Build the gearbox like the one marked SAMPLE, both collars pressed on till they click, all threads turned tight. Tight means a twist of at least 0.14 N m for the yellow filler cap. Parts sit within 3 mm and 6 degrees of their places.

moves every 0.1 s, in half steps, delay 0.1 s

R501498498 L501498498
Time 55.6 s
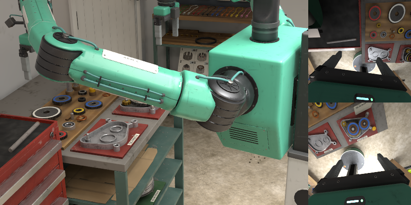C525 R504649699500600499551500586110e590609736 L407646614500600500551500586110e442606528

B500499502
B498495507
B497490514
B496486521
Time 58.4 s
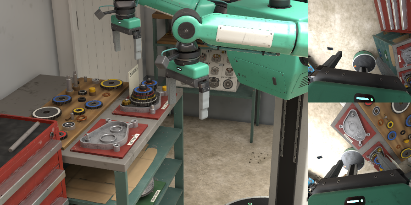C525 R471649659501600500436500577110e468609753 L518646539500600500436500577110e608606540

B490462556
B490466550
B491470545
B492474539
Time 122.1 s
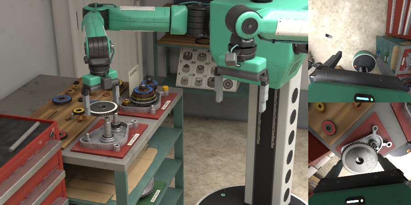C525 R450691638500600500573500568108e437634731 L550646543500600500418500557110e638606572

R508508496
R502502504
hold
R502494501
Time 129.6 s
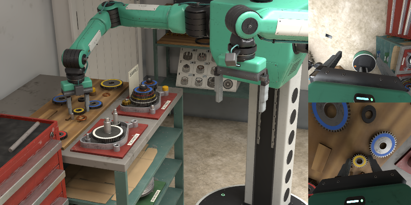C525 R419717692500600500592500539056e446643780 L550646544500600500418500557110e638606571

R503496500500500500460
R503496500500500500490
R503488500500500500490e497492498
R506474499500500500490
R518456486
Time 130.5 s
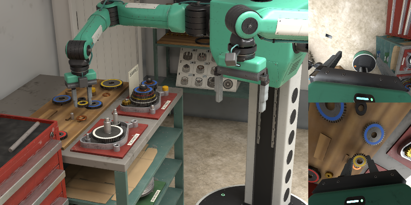C525 R424707687500600500592500539044e445641777 L550646544500600500418500557110e638606571

R570454433
R570454433
R570458433
R572464434
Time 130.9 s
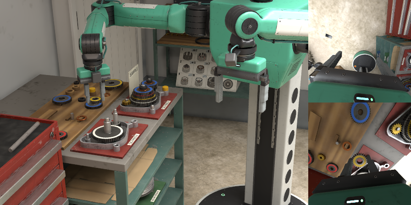C525 R440696671499600500592500539044e441638765 L550646543500600500418500557110e638606572

R569470434e486484422
R559484444e490488430
R544504458498500499500e494494448
R528516476
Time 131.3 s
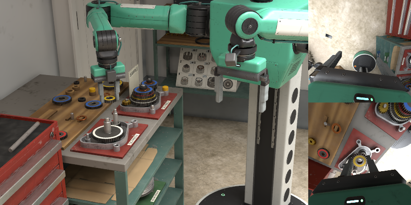C525 R455690657499600501592500539044e438635749 L550646543500600500418500557110e638606572

R512514491
R503508500
R500502503
hold
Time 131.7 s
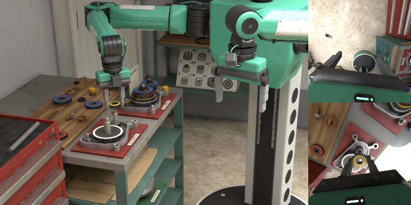C525 R458694653500600500592500539044e437635745 L550646543500600500418500557110e638606572

hold
hold
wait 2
R502510501
R502522501
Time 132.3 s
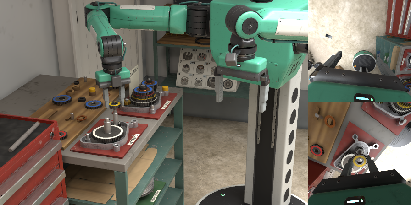C525 R458694653500600500592500539044e437635745 L550646543500600500418500557110e638606572

R503522500
R503516500
R503512502
R503512502
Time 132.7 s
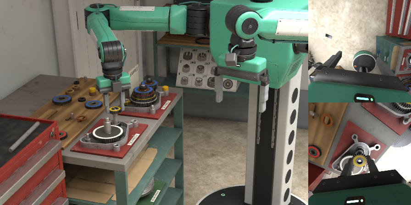C525 R458699653500600500592500539044e437637745 L550646543500600500418500557110e638606572

R502524501
R502536501
R502536501
R502530501
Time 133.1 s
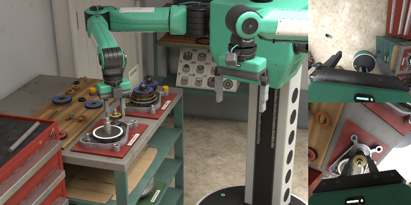C525 R458706653500600500592500539044e437639744 L550646543500600500418500557110e638606572

R502520501
R502510501
hold
hold
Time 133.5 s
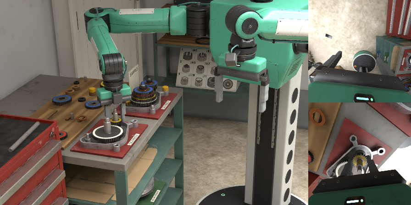C525 R458710653500600500592500539044e437641744 L550646544500600500418500557110e638606572

hold
hold
R502500501500500500510
R502500501500500500507
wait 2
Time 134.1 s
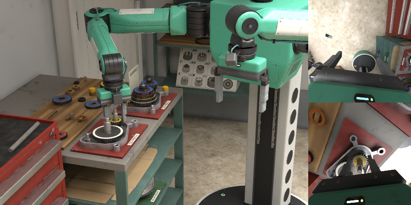C525 R458710653500600500592500539051e437641744 L550646543500600500418500557110e638606572

R503490500
R503474500
R503450502
R502424504
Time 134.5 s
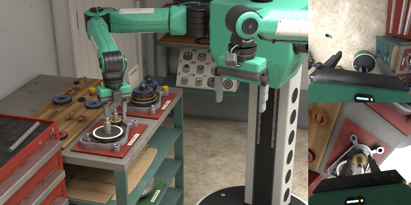C525 R458706653500600500592500539051e437641744 L550647543500600500418500557110e638606572

R500418523e503470520
R495432556
R489454584
R489474599
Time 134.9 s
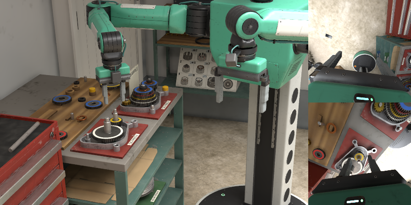C525 R457691662500600500592500539051e438635751 L550647543500600500418500557110e638606572

R489484602502500501540
R487486600502500501540
R487486600500500500540
R489486602500500500534
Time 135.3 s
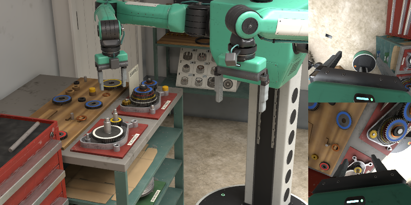C525 R454687684500600500592500539085e444637774 L550646544500600500418500557110e638606572

R491486603
R489486602
R489490602503500500500
R489492602e569522582
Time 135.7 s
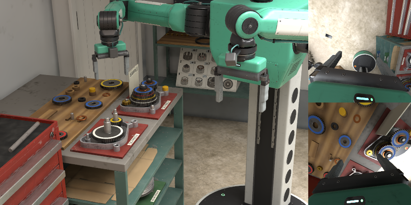C525 R451685706500600499592501539108e456641797 L550646544500600500418500557110e638606572

R491494603e574528575
R489496602e575528566
R489504602e580522563
R490514600
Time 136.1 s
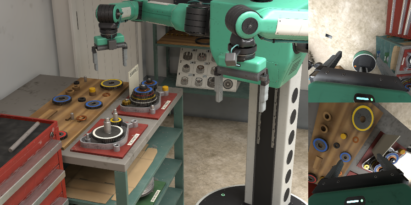C525 R448684726500600499592500540108e474647815 L550646544500600500418500557110e637606571

R491528593e580492550
R492548584e576482545
R492560574e563494530
R494564565e555502524
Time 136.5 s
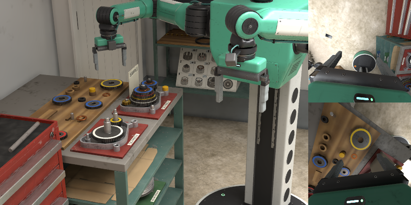C525 R445693748500600499592500539108e493647827 L550646544500600500418500557110e637606572

R496560552e539504514
R499550534
R501536518502500501500
R501520506
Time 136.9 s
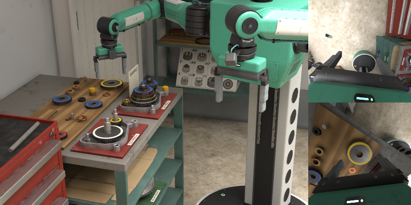C525 R444706758500600499592500539108e503648831 L550646544500600500418500557110e637606571

R502510501
hold
hold
hold
hold
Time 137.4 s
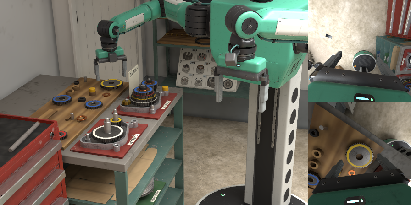C525 R444708758500600500592500539108e503647831 L550646544500600500418500557110e637606572

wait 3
R503510500
R503522500
R503528500e494504498
R503528500e494510495
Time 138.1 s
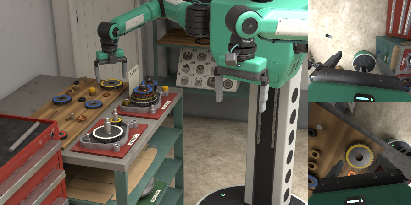C525 R444711758500600500592500539108e503647831 L550646544500600500418500557110e637606572

R502518501e495506496
R502508501500500500500
hold
hold
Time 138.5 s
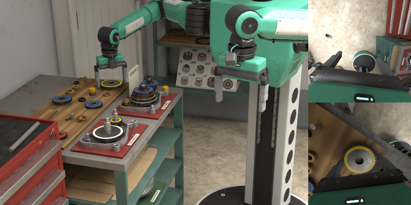C525 R444715758500600500592500539108e502648831 L550646544500600500418500557110e637606571

hold
R502498501500500500460
R502498501500500500460
R503498500500500500460
R503498500500500500490
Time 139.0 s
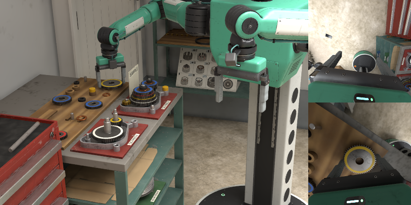C525 R444716758500600500592500539098e502648831 L550646544500600500418500557110e637606571

R503496500500500500490
R502482497500500500490
R503462492500498500500
R506436472499496502500e480500490
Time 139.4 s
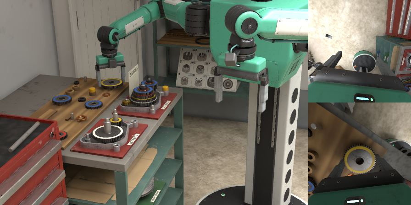C525 R444714757500600500592500539096e502648831 L549646544500600500418500557110e637606571

R507416450499494502500e462502484
R506412435500494500500e442498477
R507418428500494500500e430494467
R506424422500494500500e420492457
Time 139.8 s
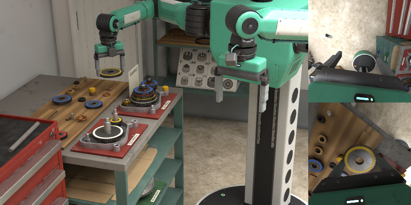C525 R445699748500600500590500543096e495647828 L550646544500600500418500557110e637606571

R508432419500494500500e416494449
R508448409499494502500e410488437
R510468400499494502500
R511486396500494500500
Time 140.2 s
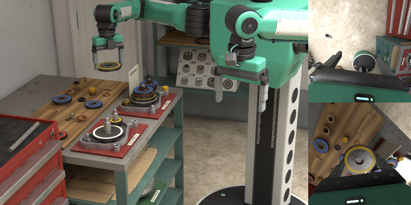C525 R446685727500600500588500547096e477645817 L550647544500600500418500557110e637606572

R510494393498494499500
R509498394497494500500
R509500394499492502500
R510502393499492502500
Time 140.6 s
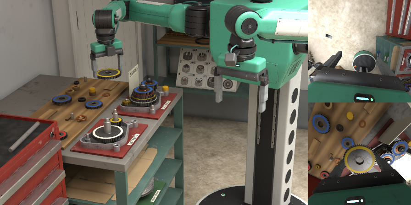C525 R448685704500600500586500551096e458641799 L550646544500600500418500557110e637606572

R509502394500494500500e442484394
R509500394500494500500e447482393
R509500394499494502500e456482392
R511502396497494500500
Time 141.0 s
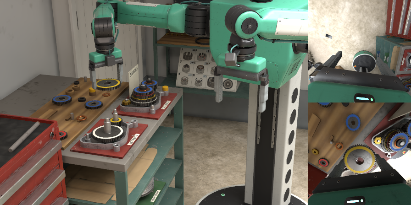C525 R450686680500600501583499556096e445638776 L550646543500600500418500557110e638606572

R509502394497494500500
R509502394500494500500
R509500394500494500500
R508502399499494502500
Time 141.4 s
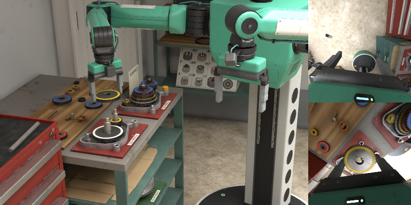C525 R451688656501600501580499559096e438636752 L550646544500600500418500557110e638606572

R507506408499494502500
R506512429e502496424
R505518454497496500500
R501516478
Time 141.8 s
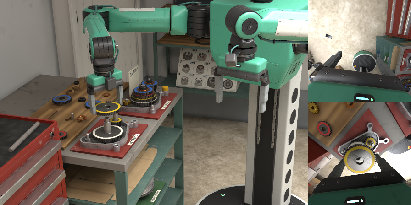C525 R453690639500600501578499562096e437636732 L550647543500600500418500557110e638606572

R498510496
hold
hold
hold
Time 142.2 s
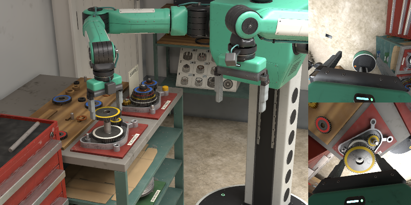C525 R453694636500600500578500563096e437637729 L550646543500600500418500557110e638606572

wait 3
R502508501
R502520501
R502520501
R502512501
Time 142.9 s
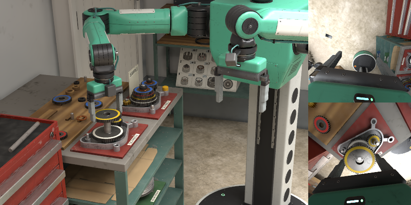C525 R453697636500600500578500563096e437638729 L550646543500600500418500557110e638606572

R503508502
R504510501
R502520501
R502532501
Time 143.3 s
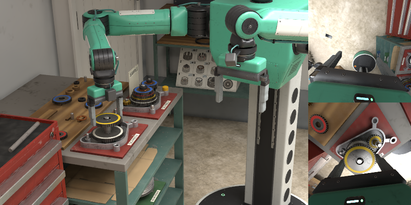C525 R453700636500600500578500563096e437639729 L550646543500600500418500557110e638606572

R502534501
R504528501
R503516502
R502506501
